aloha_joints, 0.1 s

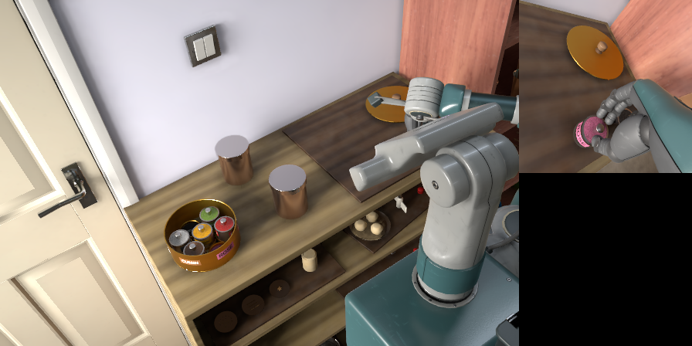R joints 95 80 -94 116 -126 87 -95, 495 -392 71, 1 0 -100, 67 -74 0, 23, tips 15 28 125, 24 67 125, 6 65 125, -10 40 66, -21 40 59. Torso joints 569. Base. Camera -173 320 900, 67 -28 -69, -51 -85 -14
[1.660, 1.388, -1.645, 2.025, -2.199, 1.511, -1.652, 0.24, 0.015, 0.028, 0.125, 0.024, 0.067, 0.125, 0.006, 0.065, 0.125, -0.010, 0.040, 0.066, -0.021, 0.040, 0.059, 0.569, 0.000, 0.000, 0.000]

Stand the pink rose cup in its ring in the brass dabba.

[1.706, 1.387, -1.716, 2.023, -2.203, 1.488, -1.636, 0.16, 0.015, 0.033, 0.125, 0.024, 0.063, 0.125, 0.006, 0.061, 0.125, -0.010, 0.040, 0.066, -0.021, 0.040, 0.059, 0.569, 0.000, 0.000, 0.000]
